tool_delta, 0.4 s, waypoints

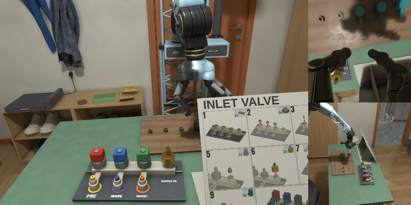R 128 317 616, 6 100 -2, 98 -7 -18, 38, tips 0 -31 176, 30 124 157, 0 30 178, -30 125 157. Base. Camera 458, -2 42 91, 100 6 0

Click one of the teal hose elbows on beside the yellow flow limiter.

R594556546501499532501t500499500i500500500m500500500r500500500 B500500500
